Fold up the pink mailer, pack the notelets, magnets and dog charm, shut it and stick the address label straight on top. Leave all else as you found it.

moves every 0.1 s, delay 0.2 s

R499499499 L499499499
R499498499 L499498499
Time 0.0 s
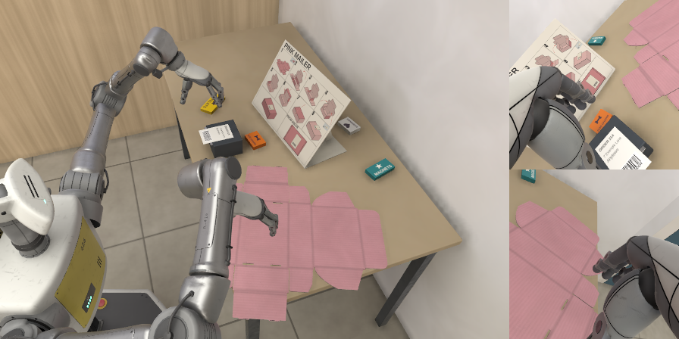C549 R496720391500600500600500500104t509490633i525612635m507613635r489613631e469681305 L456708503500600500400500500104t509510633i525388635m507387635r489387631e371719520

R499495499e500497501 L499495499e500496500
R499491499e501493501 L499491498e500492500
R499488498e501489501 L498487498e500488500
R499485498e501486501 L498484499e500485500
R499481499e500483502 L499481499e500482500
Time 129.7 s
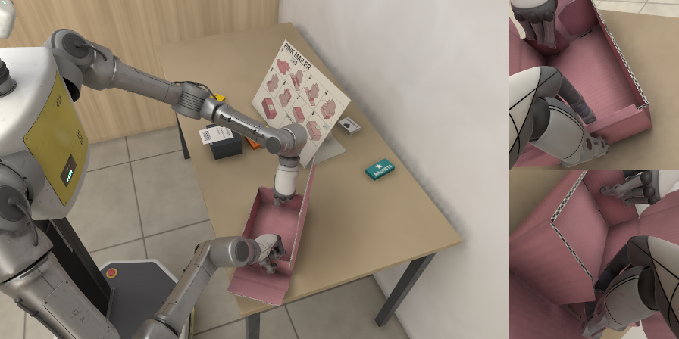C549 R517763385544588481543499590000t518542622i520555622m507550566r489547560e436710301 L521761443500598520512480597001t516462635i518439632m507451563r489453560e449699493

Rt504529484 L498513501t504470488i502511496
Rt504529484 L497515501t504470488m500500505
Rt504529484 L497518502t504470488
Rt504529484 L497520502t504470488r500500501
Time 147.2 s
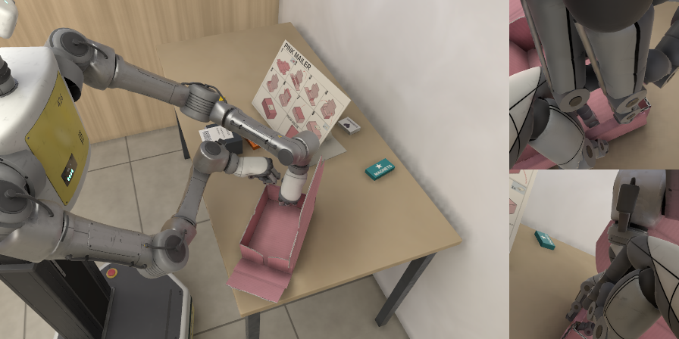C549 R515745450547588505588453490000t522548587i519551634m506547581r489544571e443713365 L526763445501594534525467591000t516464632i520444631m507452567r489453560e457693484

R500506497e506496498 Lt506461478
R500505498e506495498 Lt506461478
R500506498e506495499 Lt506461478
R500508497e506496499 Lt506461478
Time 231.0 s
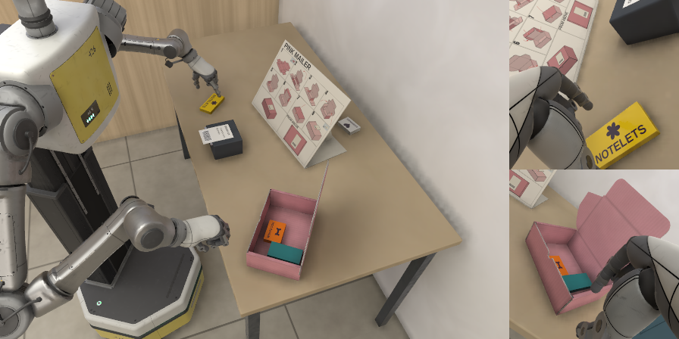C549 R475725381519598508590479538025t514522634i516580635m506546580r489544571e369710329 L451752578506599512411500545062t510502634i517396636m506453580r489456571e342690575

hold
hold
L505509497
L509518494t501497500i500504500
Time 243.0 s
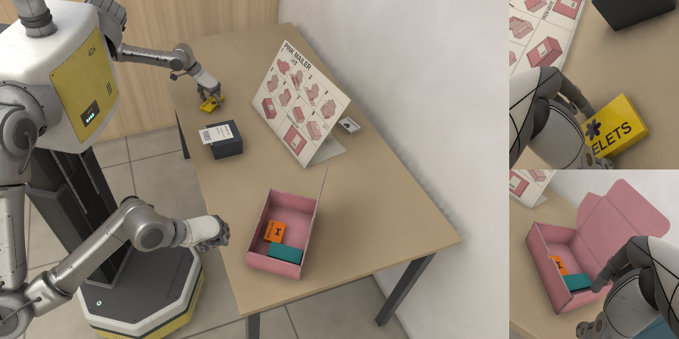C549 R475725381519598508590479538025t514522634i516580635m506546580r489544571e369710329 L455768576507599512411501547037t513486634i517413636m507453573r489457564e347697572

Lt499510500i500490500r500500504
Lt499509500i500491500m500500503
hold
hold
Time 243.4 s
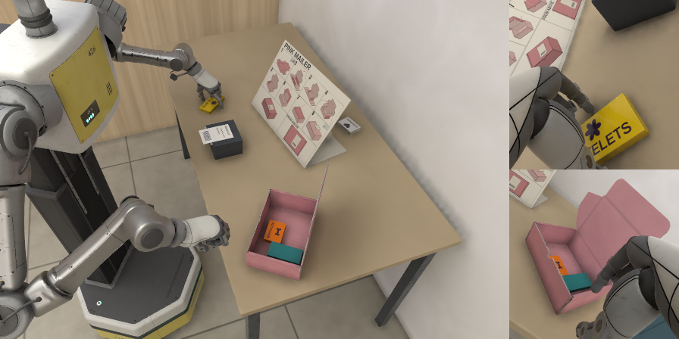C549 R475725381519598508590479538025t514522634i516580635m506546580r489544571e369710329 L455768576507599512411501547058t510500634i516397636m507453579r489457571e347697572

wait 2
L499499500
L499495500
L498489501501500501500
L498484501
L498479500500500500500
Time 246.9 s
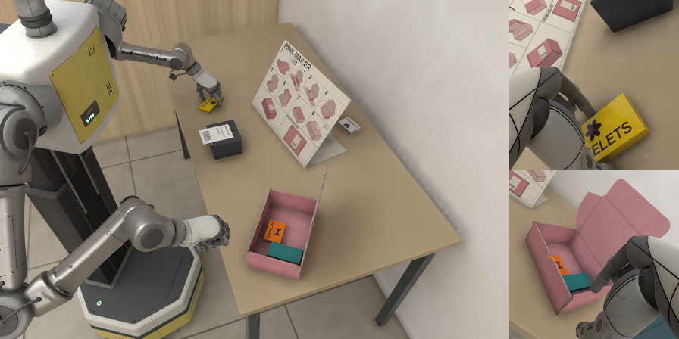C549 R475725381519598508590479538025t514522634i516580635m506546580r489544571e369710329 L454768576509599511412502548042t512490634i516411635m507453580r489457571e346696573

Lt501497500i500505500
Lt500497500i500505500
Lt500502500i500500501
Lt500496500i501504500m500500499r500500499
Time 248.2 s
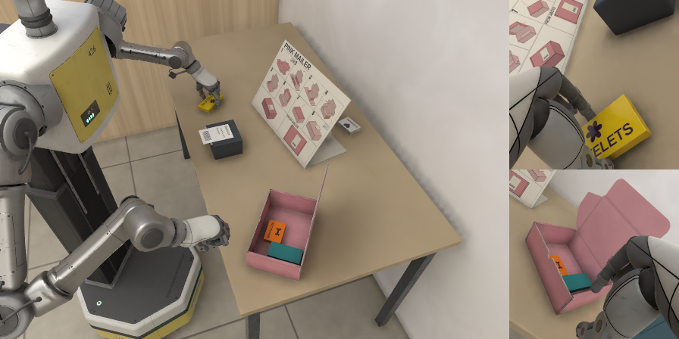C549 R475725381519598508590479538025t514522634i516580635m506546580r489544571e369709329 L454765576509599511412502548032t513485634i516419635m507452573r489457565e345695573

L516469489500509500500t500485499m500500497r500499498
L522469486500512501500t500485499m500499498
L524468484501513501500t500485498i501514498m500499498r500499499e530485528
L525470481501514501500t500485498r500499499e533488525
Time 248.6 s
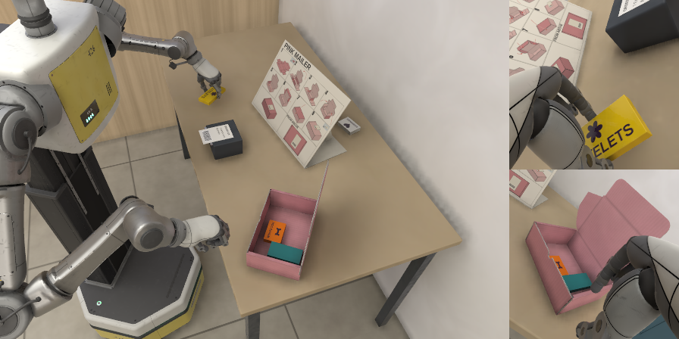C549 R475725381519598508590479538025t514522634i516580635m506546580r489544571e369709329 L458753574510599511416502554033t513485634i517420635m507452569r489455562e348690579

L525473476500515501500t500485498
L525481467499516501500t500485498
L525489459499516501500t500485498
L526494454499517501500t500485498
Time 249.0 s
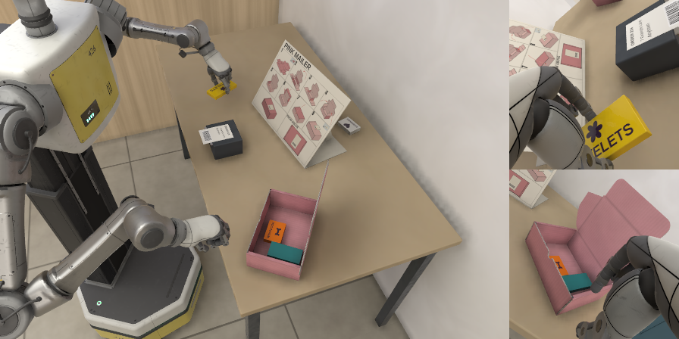C549 R475725381519598508590479538025t514522634i516580635m506546580r489544571e369709329 L471739563510599510432500573033t513485634i516420636m507451567r489454560e367683593

L526495452499517500500t500485498
L526495452499517500500t500485498e554511501
L525495452499517501500t500485498e556511497
L525494452499517501500t500485498e558510493
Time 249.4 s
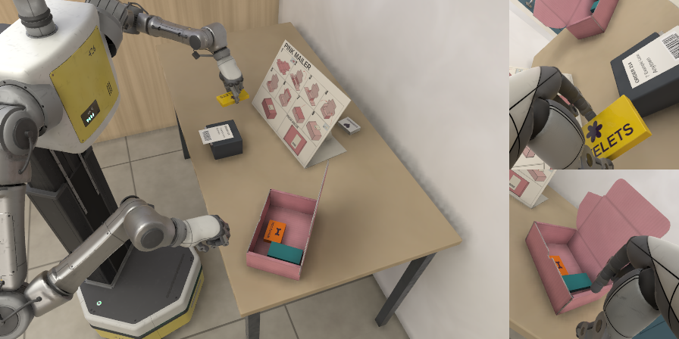C549 R475725381519598508590479538025t514522634i516580635m506546580r489544571e369709329 L481737546511599507449499586033t513485634i516420636m507451567r489454560e384685596

L526494452499517500500t500485498
L526495452499517500500t500485498
L526495451499516500500t500485498
L522496450498514500500t500485498
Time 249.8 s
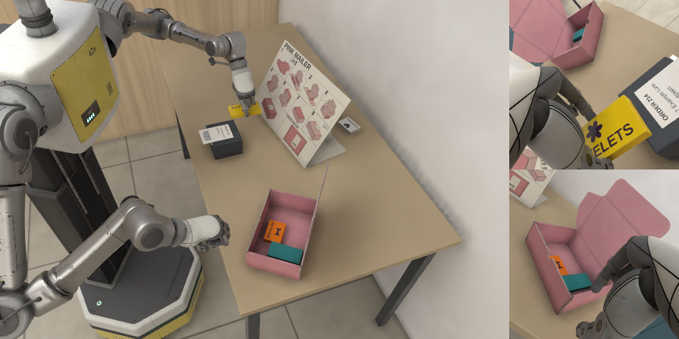C549 R475725381519598508590479538025t514522634i516580635m506546580r489544571e369710329 L493735525510599504473499596033t513485634i516420636m507451567r489454560e409689593

L517498448498511500500t500485498
L513499447499508499500t500485498e539519466
L512499447499507499500t500485498e536519463
L512500447499507499500t500485498e535516462
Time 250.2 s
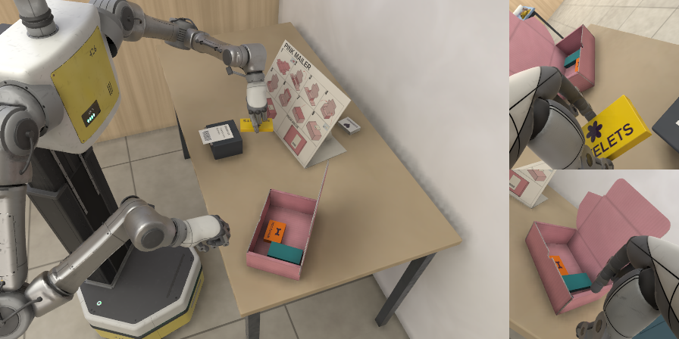C549 R475725381519598508590479538025t514522634i516580635m506546580r489544571e369710329 L503735503510599501494500600033t513485634i516420636m507451567r489454560e432694582

L512500447499507499500t500485498e534512461
L512500447499507499500t500485498e532510459
L512500447499507498500t500485498
L512500447499507498500t500485498
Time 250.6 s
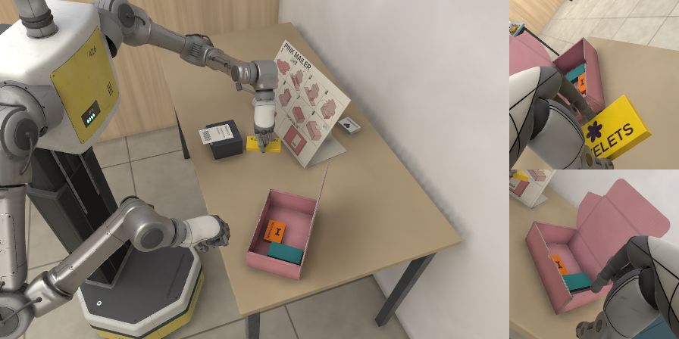C549 R475725381519598508590479538025t514522634i516580635m506546580r489544571e369710329 L509735479511599499505501600033t513485634i516420636m507451567r489454560e448701566

L512499447498507499500t499485498
L512499447498507499500t499485498
L512500448499507499500t499485498
L512501448499506499500t499485498
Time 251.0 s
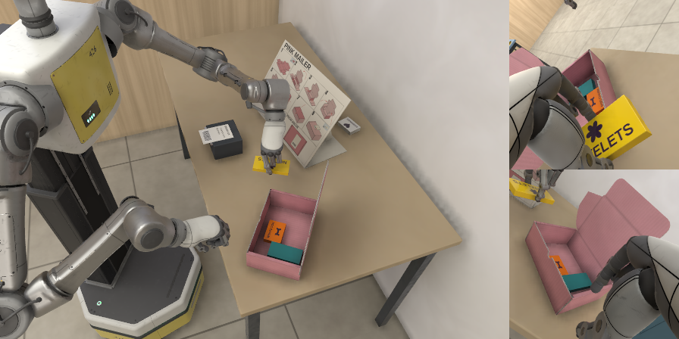C549 R475725381519598508590479538025t514522634i516580635m506546580r489544571e368709329 L515735456512599496516502599033t513485634i516420636m507451567r489454560e461703547

L510501449499506499500t499485498
L505502452499504499500t499485498
L500505456t499485498
L496507458499500499500t499485498
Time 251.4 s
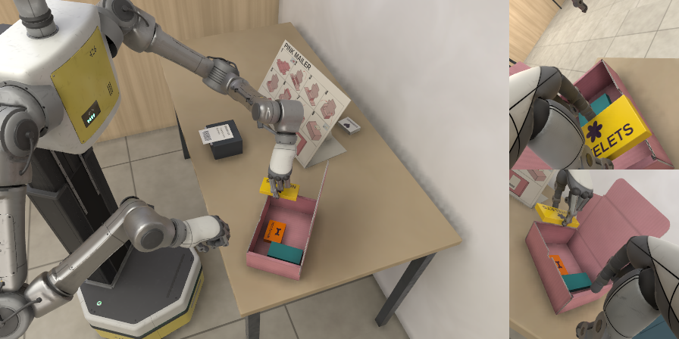C549 R475726381519598508590479538025t514522634i516580635m506546580r489544571e368709329 L520736432511599495527502596033t513485634i516420636m507451567r489454560e472700527

L494507459t499485498
L494506464t499485498
L495505472t499485498
L497503484t499485498
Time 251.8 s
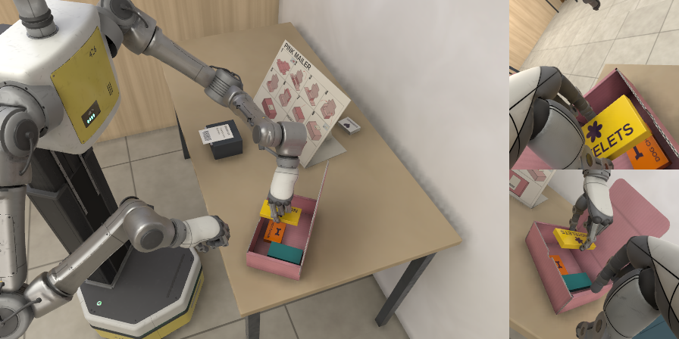C549 R475725381519598508590479538025t514522634i516580635m506546580r489544571e368709329 L519739412512599494528502596033t513485634i516420636m507451567r489454560e474700510

Lt499485498
Lt499485498
Lt499485498
Lt499485498
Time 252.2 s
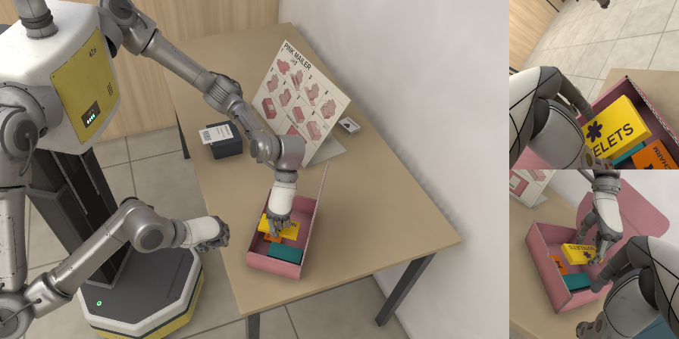C549 R475726380519598508590479538025t514522634i516580635m506546580r489544571e368709329 L518741404512599494528502596033t513485634i516420636m507451567r489454560e474699503

Lt499485498i502515497
Lt499485498
L499499502t499485498
Lt498485498
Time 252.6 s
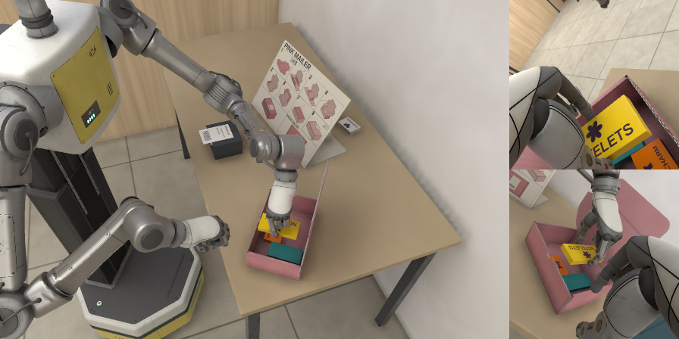C549 R475725381519598508590479538025t514522634i516580635m506546580r489544571e368709329 L518741404512599494528502596033t513485634i516420636m507451567r489454560e474700503

Lt498485498
Lt498485498
Lt498485498
L500502501t498485498
L502509500t498485498
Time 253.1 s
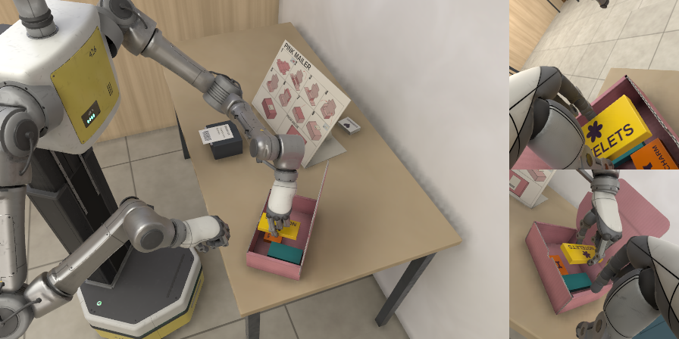C549 R475725381519598508590479538025t514522634i516580635m506546580r489544571e368709329 L518741404512599494528503596033t513485634i517420635m507451567r489454560e474700503

L503518499t498485498
L504525499t498485498
L505528499t498485498
L505527499t498485498
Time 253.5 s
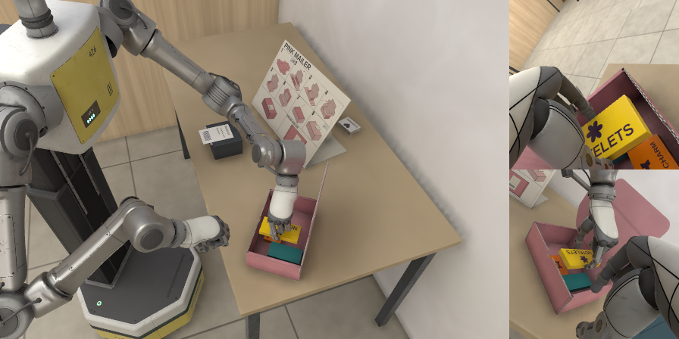C549 R475725381519598508590479538025t514522634i516580635m506546580r489544571e368709329 L519747404512599494528503596033t513485634i517420635m507451567r489454560e473700502

L504523500t498485498
L502516501t498485498
L500511501t498485498
L499508501t498485498
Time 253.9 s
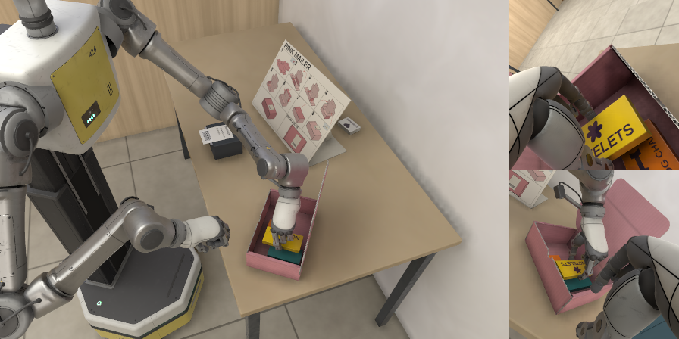C549 R475726380519598508590479538025t514522634i516580635m506546580r489544571e368709329 L522759403512599494528503596033t513485634i517420635m507451567r489454560e471702498

L499506501t498485498
Lt498485498
Lt498485498i501514498
Lt498485498
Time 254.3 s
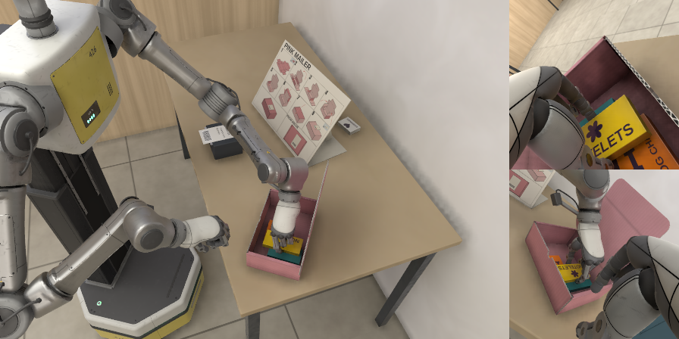C549 R475725381519598508590479538025t514522634i516580635m506546580r489544571e368709329 L522762403512599494528503596033t513485634i517420635m507451567r489454560e470702496

Lt498485498
R503497497502502501500 Lt499491499i501509499
R512493488506506504500 Lt500499500i500502500
R521488479510510508500 Lt500501500i500499500
R529484471514514511500
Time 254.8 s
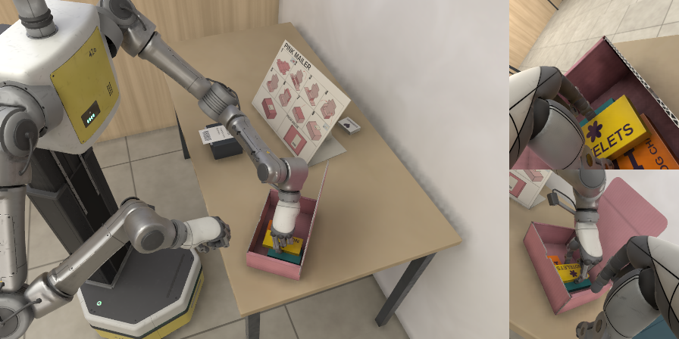C549 R476725379518598511591479535025t514522634i516580635m506546580r489544571e369709329 L522762403512599494528502596034t513485634i517419636m507451567r489454560e470702496

R533482465517516513500 L499497501t500501500
R534480464517517513500 L498489502i500499500
R534480465517517513500 L496480502t499504500i500496500
R535482468516516513500 L495472503t499506500i500490500m500501505r500502504
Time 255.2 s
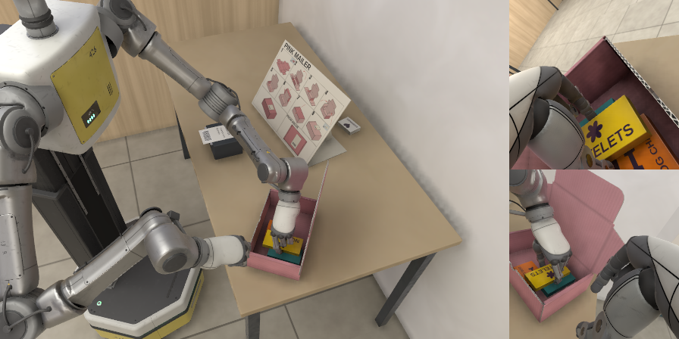C549 R489718366505595530599491512025t514522634i516580635m506546580r489544571e380704324 L522761403512599494528502596037t512487634i517418636m507451567r489454560e470702496

R538485473515516512500 L493467506t500504500i500492500m500501506r500503507
R543490482513514510500 L491462512t500500499m500500507r500502507
R548495490512513509500 L492461518499498502500t501497500m500500507r500500506e503499519
R550497494511512509500 L498464527499491506500i500500499m500500506r500500504
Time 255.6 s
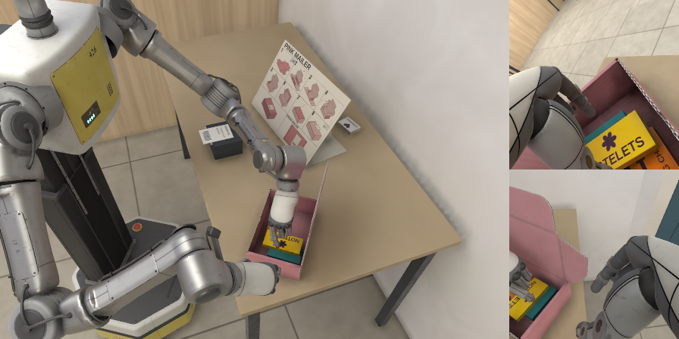C549 R505711354497585553599511488025t514522634i516580635m506546580r489544571e396698322 L519749404513599494528502596045t512492634i516409636m507452572r489457566e472701501

R547497496510511508500 L504469535499485510500m500501504
R539497497508510506500 L509472541498481514500
R528499498505508504500 L512475545498478516500m500500501r500500501
R513499500 L513475546498476516500
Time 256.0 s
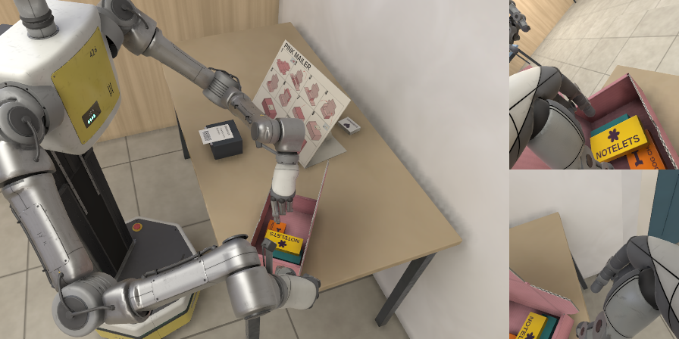C549 R526710351496573568593528476025t514522634i516580635m506546580r489544571e416692327 L519734417504600493512506599042t512489634i517409635m507453579r489457571e472702512

L513475546498476516500
L513476546498477516500
L513476545498477515500
L513477545498477515500
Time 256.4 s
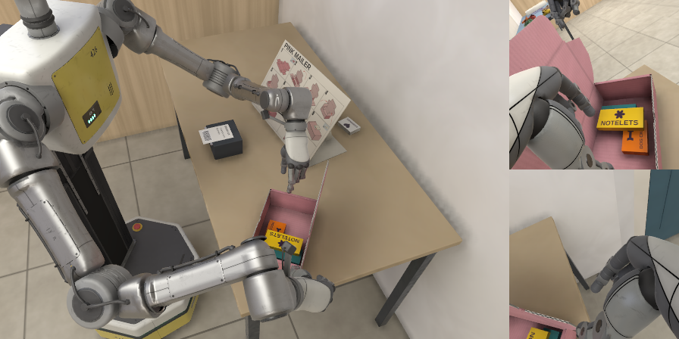C549 R532709351498571571591531472025t514522634i516580635m506546580r489544571e423690330 L525724436483598487474508596042t512489634i517409635m507453580r489457571e470702526

R499500501500500500500 L515478543498477516500
L521482536498476516500e501495509
L530486524498475516500
L540492510498475517500
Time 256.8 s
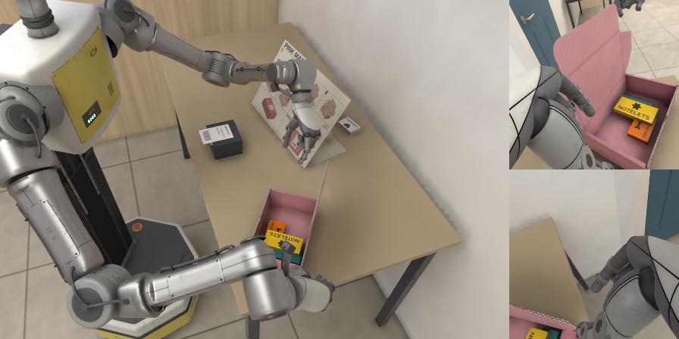C549 R532709351498571571591531472025t514522634i516580635m506546580r489544571e423690330 L531714455467591475441501581042t512489634i517409635m507453580r489457571e468700538

L548496501498474517500
L551498498498473517500
L546498497498475516500
L538498498499478513500
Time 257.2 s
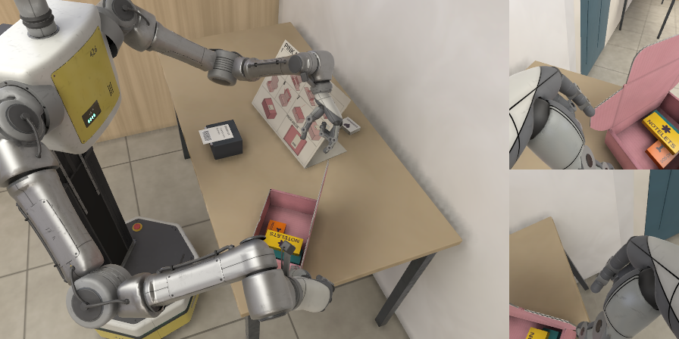C549 R532710351498571571591531472025t514522634i516580635m506546580r489544571e423690330 L552710458457578454415481549042t512489634i517409635m507453580r489457571e476694531

L527498499500484508500
L513498499500492503500
hold
hold
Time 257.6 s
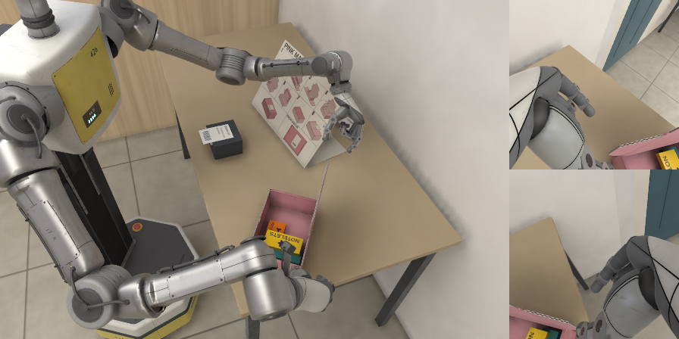C549 R532710351498571571591531472025t514522634i516580635m506546580r489544571e423690330 L565710457458570443409469528042t512489634i517409635m507453580r489457571e481688524

hold
hold
hold
R500498501
hold
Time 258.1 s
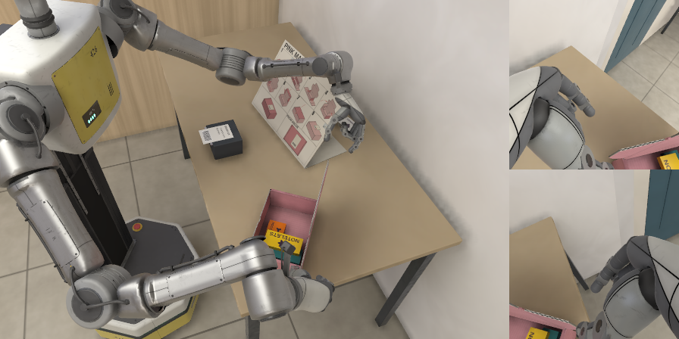C549 R531710351498571571591531472025t514522634i516580635m506546580r489544571e423690330 L565710457458571443409469528042t512489634i517409635m507453580r489457571e481688524

hold
hold
R497506509500501500500t501503500i500497500 L494506495i500504501
R496514516t501505500i500495500 L489514488500499500500t501498500i500506501
R496520522500502500500t501505500i500495500 L485520484
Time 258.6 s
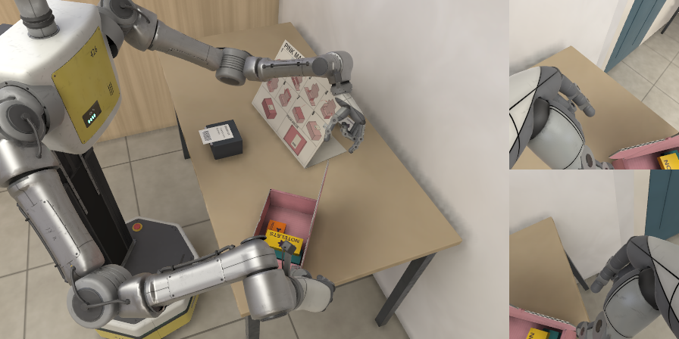C549 R532709351498571571591531472025t514522634i516580635m506546580r489544571e423690330 L565710457458571443409469528042t512489634i517409635m507453580r489457571e481688524

R496522524t501504500i500495500 L484523482500499500500i500504500
R497521523500501500500t501504500i500495500 L485521483t501498500i500505500
R498517518t501504500i500495500 L488517486i500505500
R498513515t501504500i500495500 L490513489t501497500i500506500
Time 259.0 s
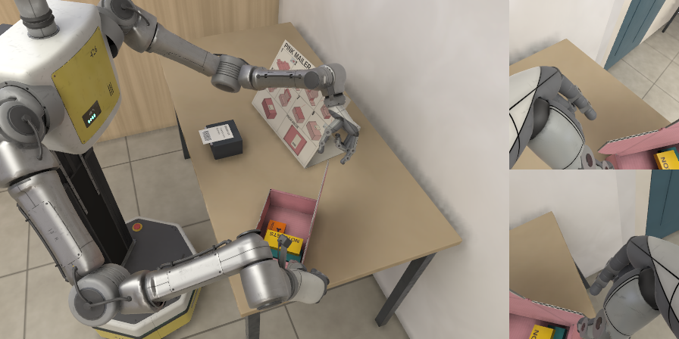C549 R531718359499571571590531470017t515527634i517575636m506546580r489544571e421696334 L559718450459571442409469527037t512487634i517415636m507453580r489457571e477695522

R498509511t501504500i500495500 L493509492i500507499
R499504506t501504500i500494500 L496504497t501497500i500506499
Rt501504500i500494500 Lt501496500i500506500
Rt500504500i500494500 Lt501496500
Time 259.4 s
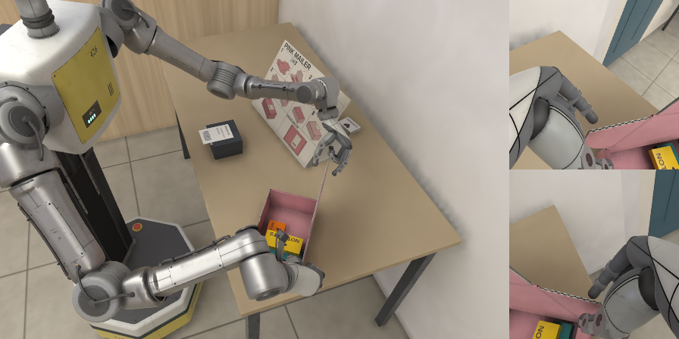C549 R530724366499571571590531469010t515532634i517569636m506546580r489544571e420701337 L555724445459571442409469527031t513484634i517422636m507453580r489457571e474699520

Rt501504500i501494500 Lt501496500i500504500
Rt501504500i501494500 Lt501495500i500505500
Rt501504500i501494499 Li500505500
Rt500504500i500495499 Lt501496500i500505500
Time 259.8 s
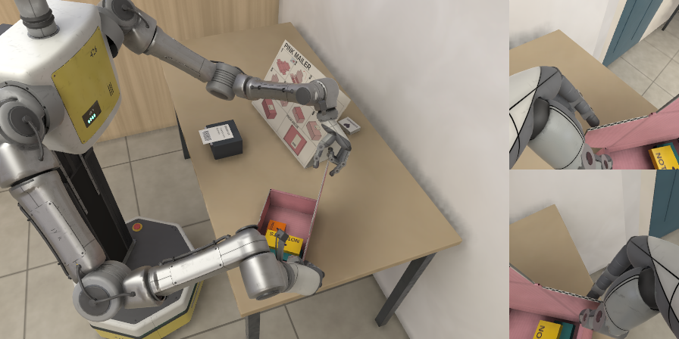C549 R530724366499571571590531470001t516537634i517562636m506547580r489544571e420701338 L555725445459571442409469527023t514480634i517428636m507453580r489457571e474700520

Rt501504500i500498500 Lt501496500i500506500
Rt500507497i501492497 Lt500496500i500506500
Rt503523490i505475488m500500497r500500498 Lt501496500i501506500
Rt504537480i508462476r500500497 L499499500t501496500i501506500
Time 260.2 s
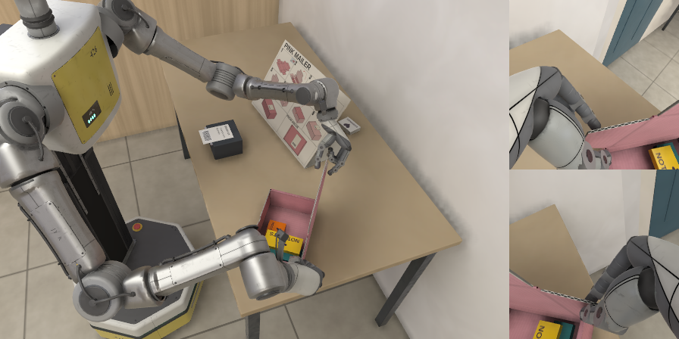C549 R530724366500571571590531469000t517540635i518558636m506547580r489544571e420701337 L555725445459571442409469527015t514475634i517434636m507453580r489457571e474700520

Rt505541477i509461474m501500496r500500497 Lt501496500i501506500
Rt506541477m501500497r500500497 Lt501496500i501506499
Rt505540477m500500497r500500497 Lt501496500
Rt505540477m500500497r500500497 Lt501496500
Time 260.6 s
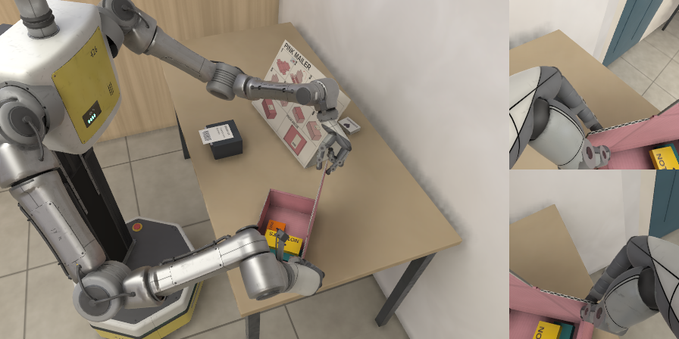C549 R530724366500571571590531469000t517542634i518555635m507547577r489544568e420701338 L555725445459571442409469527007t515470634i518441636m507453580r489457571e474699520

Rt505540477m500500497r500501497 Lt501496500
Rt505540477m500500497r500501497 Lt501496500
Rt505540477m500500497r500501497 Lt501496500
Rt505540477m500500497r500501497 Lt501496500
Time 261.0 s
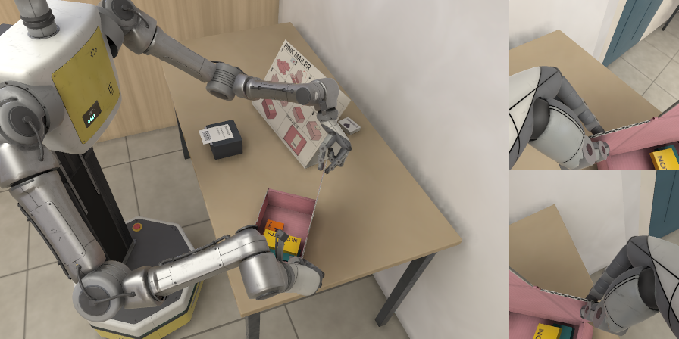C549 R530724366500571571590531469000t517542633i518555635m507547573r489544564e419701338 L555725445459571442409469527000t516465634i518445635m507453580r489457571e474700520

Rt505540477m500501497 Lt500495499i500504499
Rt505540477r500501499 Lt502480493i504520491m500500498r500500498
Rt505540477m500501499r500501499 Lt504466483i507534479m500500496r500500497
Rt505540477m500501499 Lt505460478i509538473r500500497
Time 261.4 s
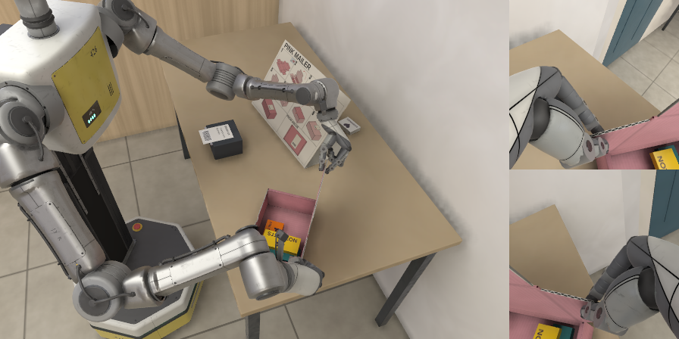C549 R530724366500571571590531469000t517542633i518555635m507548569r489545561e419701338 L555725445459571442409469527000t517462634i518445635m507453580r489457571e474700520

Rt505540477 Lt505460478i508537474m500500497r500500497
Rt505540477 Lt505460478i508537475m500500497r500500497
Rt505540477 Lt505460478m500500497r500500497
Rt505540477 Lt505460478m500500497r500500497
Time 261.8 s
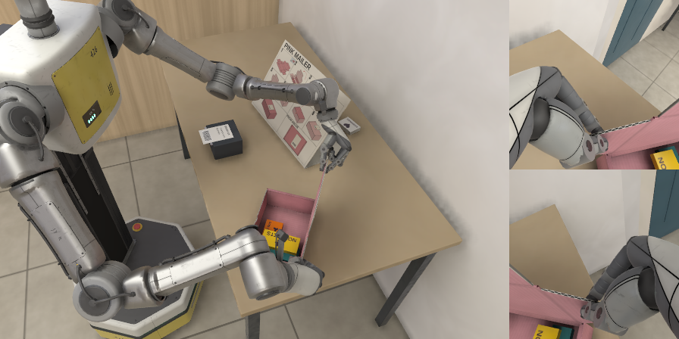C549 R530724366500571571590531469000t517542633i518555635m507549568r489546560e420701338 L555725445459571442409469527000t517460634i519448634m507453576r489457567e474700520

Rt505540477 Lt505461478i509539474m500500497r500499497
R497499501500504500500t505540477 L497499501500496500500t505461479m500500497r500499497
R495499502500511500500t505540477 L495499502500489500500t505461479m500500497
R492498504500517500500t505540477 L492499503500483501500t505461479m500499497r500499498
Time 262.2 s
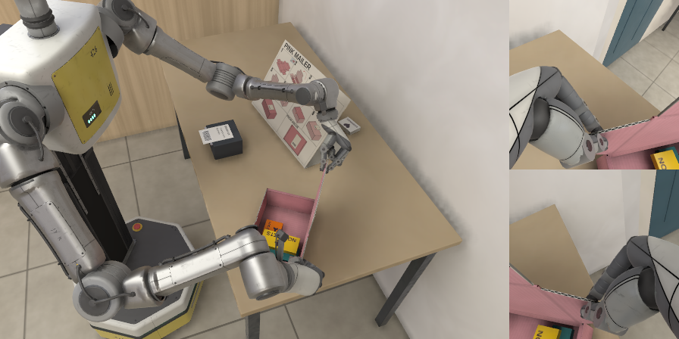C549 R530724366500571571590531469000t517542633i518555635m507549567r489546560e420701338 L555725445460571442408469526000t517459633i518447635m507453572r489456563e474700520

R490498504500520501500t505539477 L490499503500480501500t505461479
R490499505501523501500t505539477 L489499502500477501500t505461478r500499499
R491500507501526500500t505539478 L489499501500474501500t505461478i509539473r499498499
R491499508501526500500t505539478i509461474 L488499499500474500500t504462479
